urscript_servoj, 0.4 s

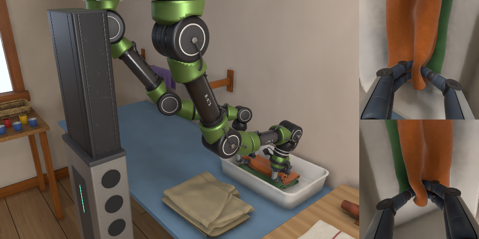R joints 4 18 68 5 -103 -8, 598 -230 58, 40 13 -91, 91 0 40, 5, tips 0 -10 143, 12 12 146, -12 13 146. L joints -25 28 53 12 -93 20, 599 -42 58, 41 -14 -90, -91 0 -41, 4, tips 0 8 142, 12 -13 146, -12 -13 145. Torso joints 752. Base. Camera -430 -917 811, 54 75 -38, 80 -60 -3
servoj([0.0779, 0.3162, 1.1926, 0.0834, -1.7982, -0.1410]) # right
rq_move(245) # right
set_thumb([0.000, -0.010, 0.143]) # right
set_index([0.012, 0.012, 0.146]) # right
set_middle([-0.012, 0.013, 0.146]) # right
servoj([-0.4409, 0.4906, 0.9207, 0.2143, -1.6165, 0.3509]) # left
rq_move(247) # left
set_thumb([0.000, 0.008, 0.142]) # left
set_index([0.012, -0.013, 0.146]) # left
set_middle([-0.012, -0.013, 0.145]) # left
set_torso([0.752])
set_base([0.000, 0.000, 0.0000])

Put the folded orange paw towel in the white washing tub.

servoj([0.0780, 0.3540, 1.1225, 0.0813, -1.8088, -0.1398]) # right
rq_move(255) # right
set_thumb([0.000, -0.001, 0.140]) # right
set_index([0.012, 0.003, 0.143]) # right
set_middle([-0.012, 0.004, 0.143]) # right
servoj([-0.4324, 0.5359, 0.8318, 0.2289, -1.6170, 0.3389]) # left
rq_move(255) # left
set_thumb([0.000, -0.012, 0.131]) # left
set_index([0.012, 0.007, 0.136]) # left
set_middle([-0.012, 0.006, 0.137]) # left
